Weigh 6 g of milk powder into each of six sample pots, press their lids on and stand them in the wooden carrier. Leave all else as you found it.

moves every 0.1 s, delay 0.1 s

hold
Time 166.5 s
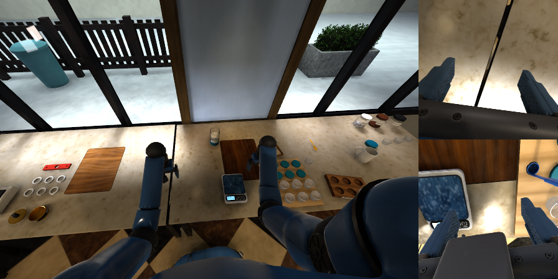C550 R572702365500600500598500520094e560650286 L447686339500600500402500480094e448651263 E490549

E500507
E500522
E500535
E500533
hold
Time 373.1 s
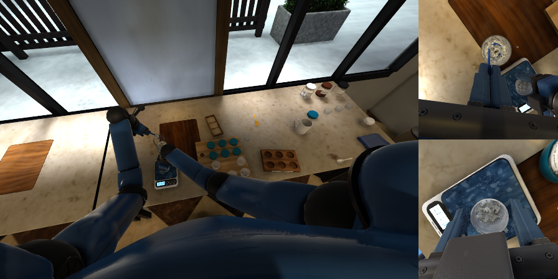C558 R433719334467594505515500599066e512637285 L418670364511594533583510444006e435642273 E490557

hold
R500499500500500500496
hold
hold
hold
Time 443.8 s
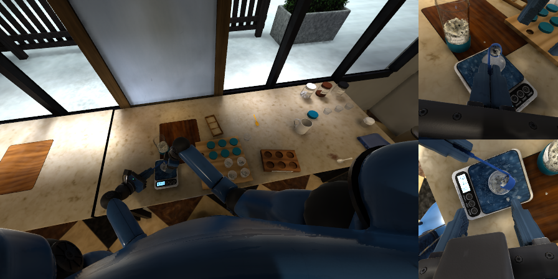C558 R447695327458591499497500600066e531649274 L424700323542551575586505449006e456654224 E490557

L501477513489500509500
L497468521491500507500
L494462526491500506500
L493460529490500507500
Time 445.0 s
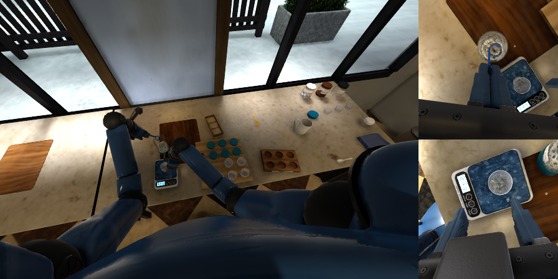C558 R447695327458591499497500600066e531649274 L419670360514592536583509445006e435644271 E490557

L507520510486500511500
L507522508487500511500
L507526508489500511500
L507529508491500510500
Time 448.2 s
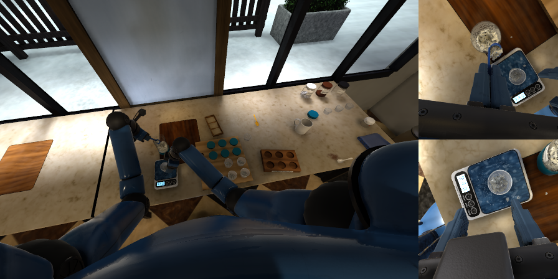C558 R447695327457591499497500600066e531649273 L422669352508595530582510444006e438647265 E490557

L510526468501500499500
L509530471502500499500
L508532472502500498500
L508530473503500497500
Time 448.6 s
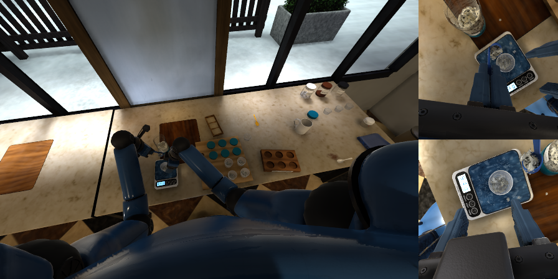C558 R447695327458591499497500600066e531649274 L427680338509595531582511444006e443653248 E490557

L504523479506500495500
L499515486510500492500
L496510490513500490500
L494509492515500489500
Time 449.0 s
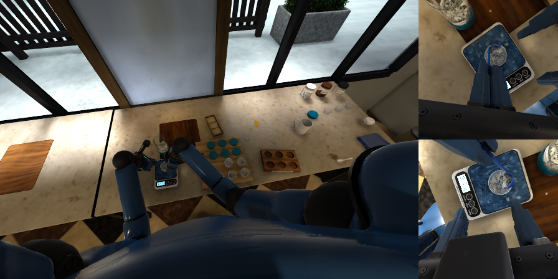C558 R447695327457591499497500600066e531649274 L429690329515592538583509445006e448654233 E490557

L494510493515500489500
L495510493514500489500
L496509495512500491500
L497507496510499493500
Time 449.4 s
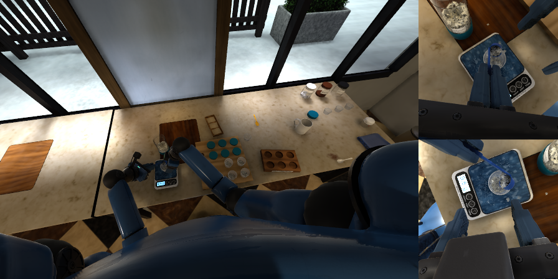C558 R447695327457591499497500600066e531649274 L426694325530575558584507447006e453654225 E490557

L499504498506499496500
hold
L500500500
hold
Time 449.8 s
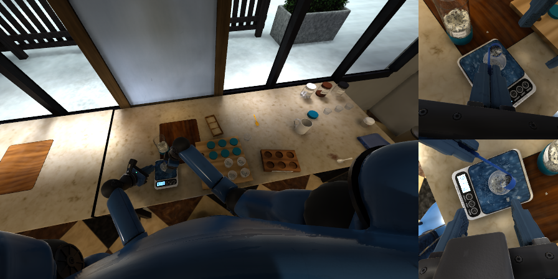C558 R447695327458591499497500600066e531649274 L426696324534567566585507448006e455654223 E490557

hold
hold
L498510496511501491500
L496517493519501484500
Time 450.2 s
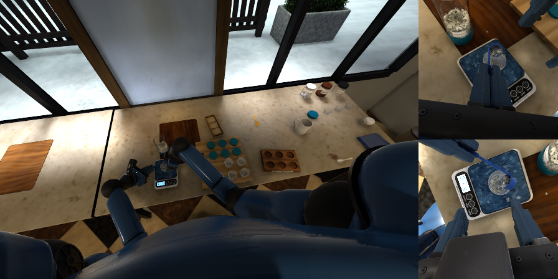C558 R447695327458591499497500600066e531649274 L426697324534567566585507448006e455654223 E490557

L498505496507500494500
L502491503491500508500
L503490503490500509500
hold
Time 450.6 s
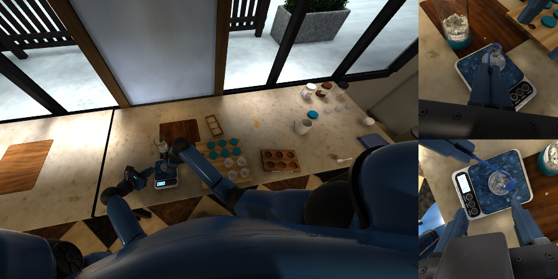C558 R447695327458591499497500600066e531649274 L425699323540558571585506448006e456654223 E490557

hold
hold
hold
hold
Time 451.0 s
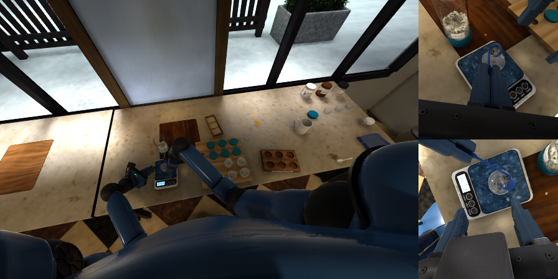C558 R447695327457591499497500600066e531649274 L425698323538562569585506448006e455654223 E490557

hold
hold
hold
hold
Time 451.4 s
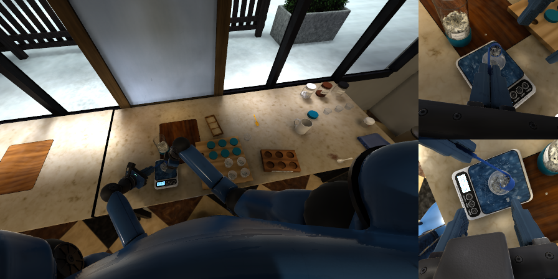C558 R447695327458591499497500600066e531649274 L425698323538562569585506448006e455654223 E490557

hold
hold
L498510498510500491500
L496519494521500483500
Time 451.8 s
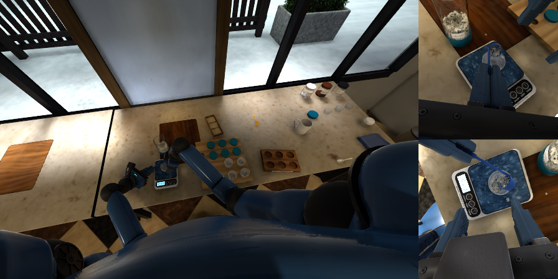C558 R447695327458591499497500600066e531649274 L425698323538562569585506448006e455654223 E490557

L494519493522499483500
L497504498506499496500
L501491503491500508500
L503489502490500508500
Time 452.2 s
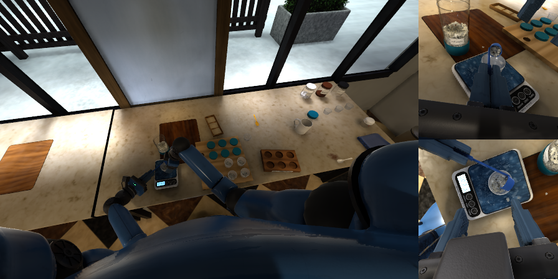C558 R447695327458591499497500600066e531649274 L424704322546537581586503449006e454654226 E490557

L502495500496500503500
hold
hold
hold
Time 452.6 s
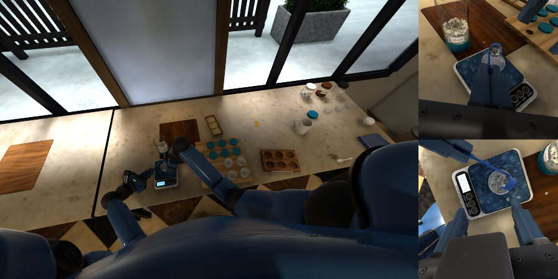C558 R447695327457590499497500600066e530649274 L424701322543547577586504449006e455654224 E490557

hold
L500507498508500494500
L499514497516500488500
L497516496519500485500
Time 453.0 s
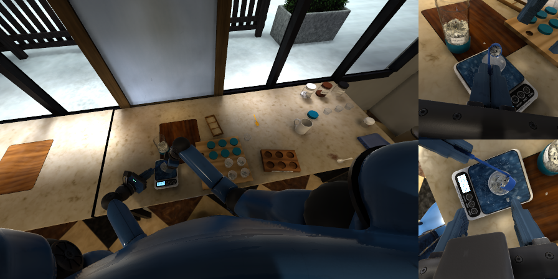C558 R447695327458591499497500600066e531649274 L424702322545542579586504449006e455654225 E490557

L496514496516500487500
L498502499502500498500
L502491502489500509500
L503490501489500509500
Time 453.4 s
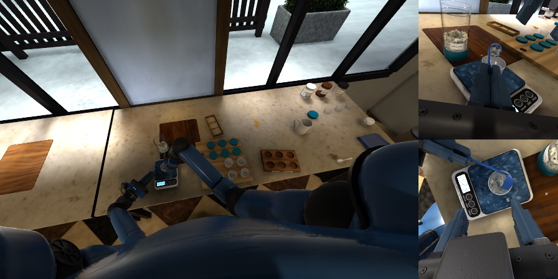C558 R447695327458591499497500600066e531649274 L423708321550517585586500449006e449654230 E490557

L502495499
hold
hold
hold
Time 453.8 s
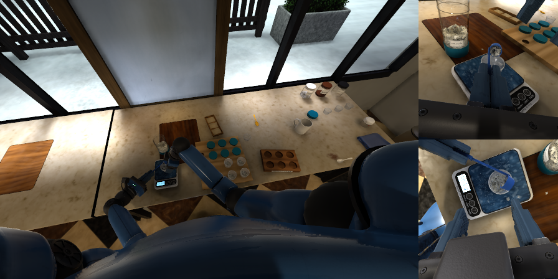C558 R447694328457590499497500600066e530649274 L423705321547531582586503449006e452654228 E490557

hold
L500504499507500495500
L500508498513500490500
L498510498516500488500
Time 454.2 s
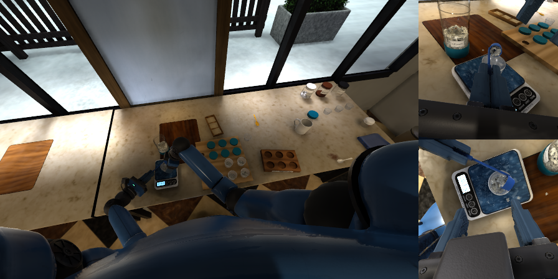C558 R447695327458591499497500600066e531649274 L423706321549526583586502449006e452654228 E490557

L498509498514500489500
L499503500503500497500
L501496501490500507500
L502494500488500510500
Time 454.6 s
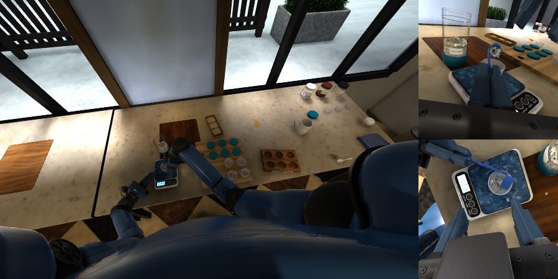C558 R448695327458591499497500600066e531649273 L423709320550506586586499449006e444654234 E490557

hold
hold
L499500501
hold
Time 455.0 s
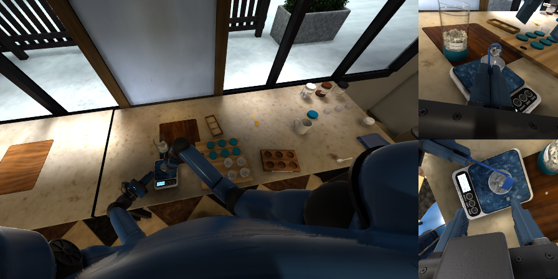C558 R447694328457590499497500600066e530649274 L423707321549519585586502449006e448655231 E490557

hold
L501496500496500503500
L502491500491500507500
L503487501488500509500
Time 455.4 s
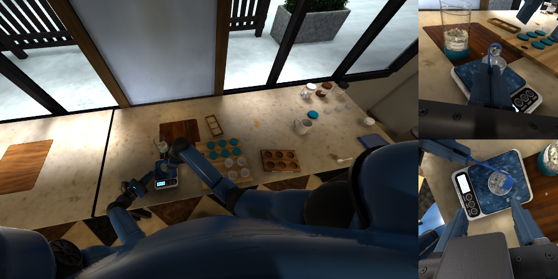C558 R447695327458591499497500600066e531649274 L423707321549522584586502449006e450654229 E490557

L503486503487500510500
L502486504486500511500
L502486505486500511500
L503486505486500511500
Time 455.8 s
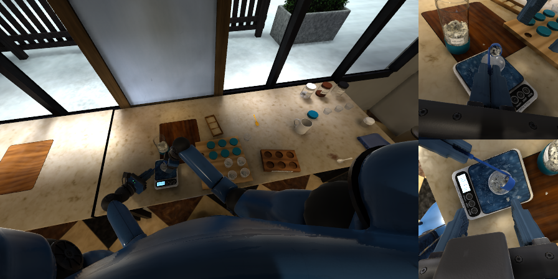C558 R447695327457591499497500600066e531649274 L424701322544546577586504449006e455654225 E490557

L503485507487500510500
L501478513489500508500
L497470519491500507500
L494464525492500506500
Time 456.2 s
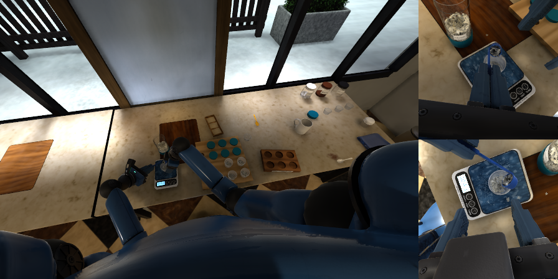C558 R447695328457591499497500600066e531649274 L425693326535566566585507448006e453654225 E490557

L493460529491500506500
L493461532491500507500
L493466535490500508500
L493477541488501509500
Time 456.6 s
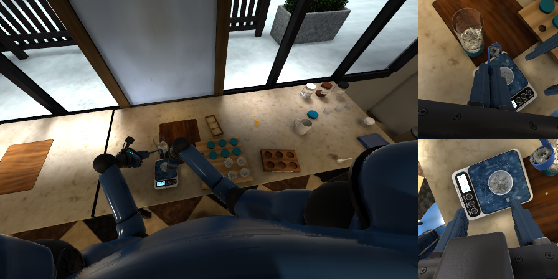C558 R447695327458591499497500600066e531649274 L422677338528578556584508447006e444654239 E490557

L494486546487500510500
L496494545487500510500
L497499540487500510500
L501507529487500511500
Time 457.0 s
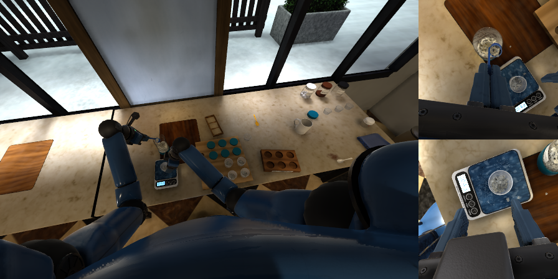C558 R447695327458591499497500600066e531649274 L419670357516591539583509445006e436647265 E490557

L505514517487500512500
L507519510486500511500
L507521508486500511500
L507524508487500511500
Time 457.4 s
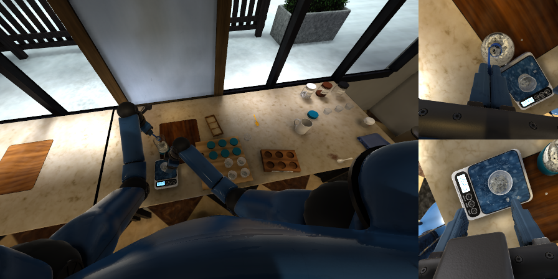C558 R447695327458591499497500600066e531649274 L420676367501598518581510443006e437638281 E490557

L507526507489500511500
L505532504493500511500
L504536501496500510500
L502530499498500505500
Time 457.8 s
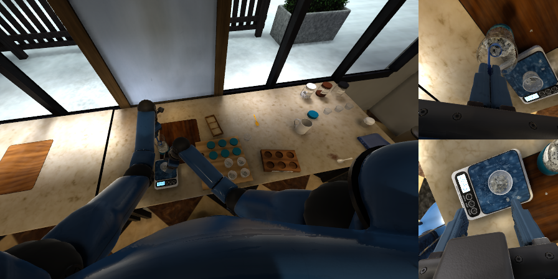C558 R447695327458591499497500600066e531649274 L422686370486599502580513441006e442632289 E490557

L500520500500500500500
L500515501501500497500
L501511501502500495500
L504502502503500494500
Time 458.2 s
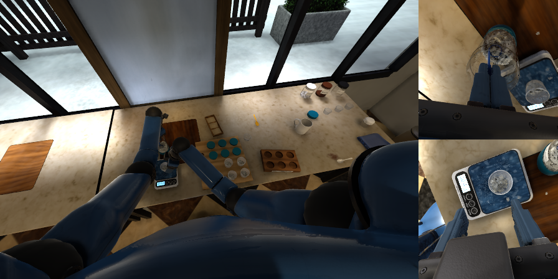C558 R447695327457591499497500600066e531649274 L423699370481598500579515441006e442631291 E490557

L506491503504500493500
L504482502503500493500
L499476500503500494500
L493473495503500497500
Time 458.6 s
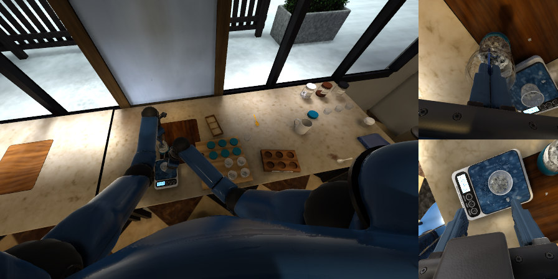C558 R447695327458591499497500600066e531649274 L425696371490599504580510441006e441633289 E490557

L490474491503500499500
L490481490507500496500
L490490490512500492500
L491494490514500489500
